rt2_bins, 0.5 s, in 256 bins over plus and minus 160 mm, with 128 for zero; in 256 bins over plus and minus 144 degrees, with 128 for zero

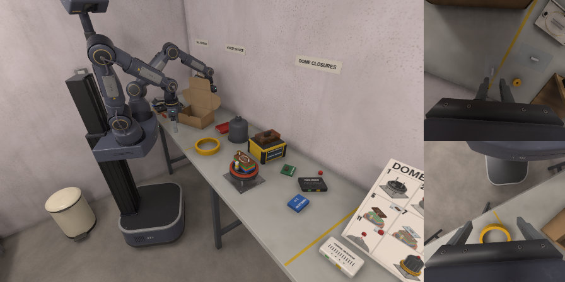R 326 -171 1026, 0 0 -100, -1 100 0, 100. L 553 375 934, 0 0 -100, -72 69 0, 23. Base. Camera 458 -1175 1548, 5 84 -54, 99 -10 -7

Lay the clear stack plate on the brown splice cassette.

0 128 128 128 128 128 128 23 128 122 102 128 128 128 201 128 128 128
